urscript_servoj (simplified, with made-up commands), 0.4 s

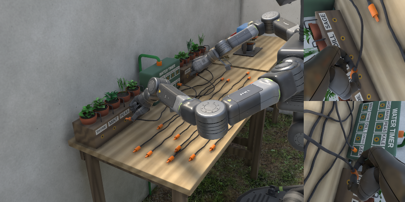R joints 106 46 -115 106 43 -40 10, 596 -184 877, 56 -36 -75, 46 88 -8, 3, tips 17 34 106, 18 58 108, 7 45 63, -10 42 57, -22 42 51. L joints 74 65 -69 96 58 -52 -44, 599 407 879, 49 56 -67, -50 80 31, 3, tips 17 -34 106, 18 -59 108, 6 -45 63, -10 -43 57, -22 -42 51. Torso joints 228. Base. Camera -141 1270 1524, 53 -73 -44, -83 -56 -6
right: servoj([1.8573, 0.7945, -2.0111, 1.8441, 0.7528, -0.6946, 0.1820])
right: rq_move(247)
right: set_thumb([0.017, 0.034, 0.106])
right: set_index([0.018, 0.058, 0.108])
right: set_middle([0.007, 0.045, 0.063])
right: set_ring([-0.010, 0.042, 0.057])
right: set_little([-0.022, 0.042, 0.051])
left: servoj([1.2838, 1.1337, -1.2116, 1.6688, 1.0133, -0.9146, -0.7621])
left: rq_move(248)
left: set_thumb([0.017, -0.034, 0.106])
left: set_index([0.018, -0.059, 0.108])
left: set_middle([0.006, -0.045, 0.063])
left: set_ring([-0.010, -0.043, 0.057])
left: set_little([-0.022, -0.042, 0.051])
set_torso([0.228])
set_base([0.000, 0.000, 0.0000])

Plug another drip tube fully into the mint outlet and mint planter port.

right: servoj([1.8581, 0.5805, -1.9938, 1.7589, 0.8543, -0.6287, 0.1052])
right: rq_move(254)
right: set_thumb([0.018, 0.038, 0.104])
right: set_index([0.019, 0.053, 0.106])
right: set_middle([0.007, 0.044, 0.063])
right: set_little([-0.021, 0.042, 0.051])
left: servoj([1.3139, 1.1583, -1.2075, 1.5749, 1.2986, -0.9034, -1.1891])
left: rq_move(255)
left: set_thumb([0.018, -0.037, 0.105])
left: set_index([0.019, -0.055, 0.106])
left: set_middle([0.007, -0.045, 0.064])
set_base([0.000, 0.000, -0.0002])
